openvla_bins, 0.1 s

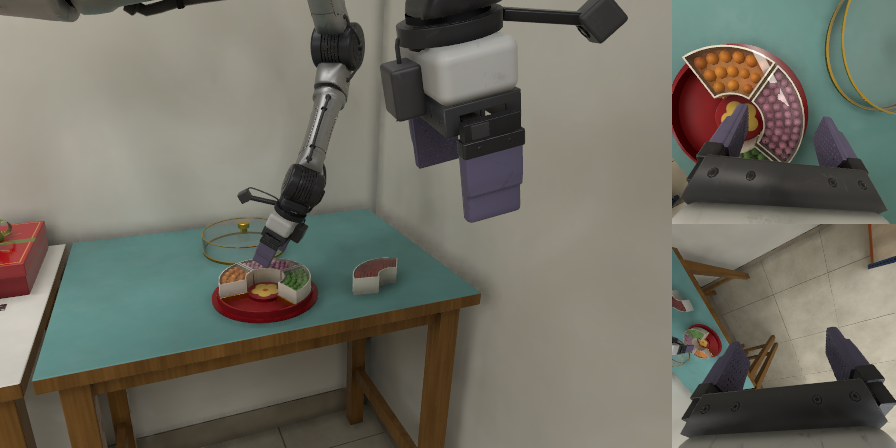R 98 -41 388, 20 85 49, 19 46 -87, 94. L -143 59 1087, -43 80 42, 27 -33 90, 80. Base. Camera 1317, 1 -94 -35

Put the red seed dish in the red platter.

128 128 128 128 128 128 255 131 121 126 128 142 133 217 128 128 128
